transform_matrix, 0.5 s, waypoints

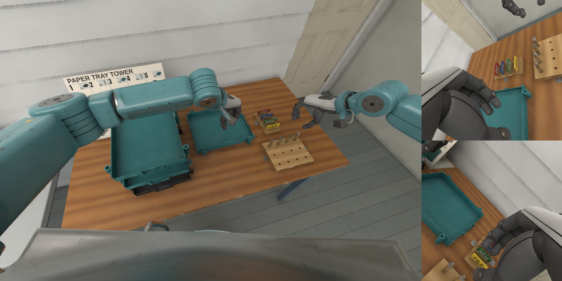R 500 -304 261, 3 7 -100, 89 45 5, 29, tips 15 25 124, 24 69 125, 7 69 125. L 483 -48 263, -4 1 -100, -80 60 3, 30, tips 15 -25 125, 24 -70 126, 6 -69 125. Base. Camera 104 2 715, 56 2 -83, 3 -100 0
right matrix: -0.455 0.890 0.027 0.500 0.889 0.453 0.066 -0.304 0.047 0.054 -0.997 0.261; gripper: 0.029; thumb: 0.015 0.025 0.124; index: 0.024 0.069 0.125; middle: 0.007 0.069 0.125
left matrix: -0.601 -0.799 -0.039 0.483 -0.799 0.601 0.006 -0.048 0.018 0.034 -0.999 0.263; gripper: 0.030; thumb: 0.015 -0.025 0.125; index: 0.024 -0.070 0.126; middle: 0.006 -0.069 0.125
base: 0.000 0.000 0.000

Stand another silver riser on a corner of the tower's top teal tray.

right matrix: -0.455 0.890 0.027 0.500 0.889 0.453 0.069 -0.304 0.049 0.055 -0.997 0.261; gripper: 0.030; middle: 0.006 0.069 0.125
left matrix: -0.600 -0.799 -0.039 0.483 -0.799 0.601 0.006 -0.048 0.018 0.034 -0.999 0.263
base: 0.044 -0.125 0.046
